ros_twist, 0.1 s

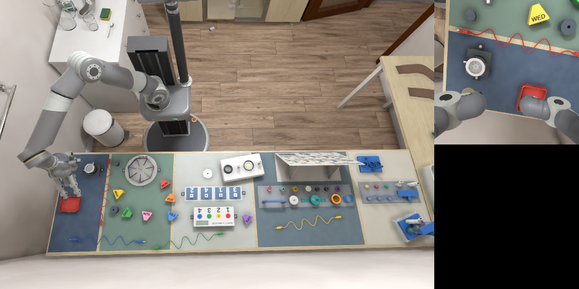R 472 -391 1112, 0 2 -100, 99 10 0, 33, tips 0 -33 158, 30 125 156, 0 23 160, -30 125 156. Base. Camera 767 264 2279, -33 5 -94, 6 100 3

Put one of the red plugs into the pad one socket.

twist: {linear: {x: 0.079, y: 0.015, z: -0.031}, angular: {x: 0.18, y: -0.02, z: -0.65}}
gripper: {position: 0.027}
thumb: {thumb_x: 0.000, thumb_y: 0.000, thumb_z: 0.000}
index: {index_x: 0.000, index_y: 0.000, index_z: 0.000}
middle: {middle_x: 0.000, middle_y: 0.000, middle_z: 0.000}
ring: {ring_x: 0.000, ring_y: 0.000, ring_z: 0.000}
cmd_vel: {linear: {x: 0.000, y: 0.000}, angular: {z: 0.00}}
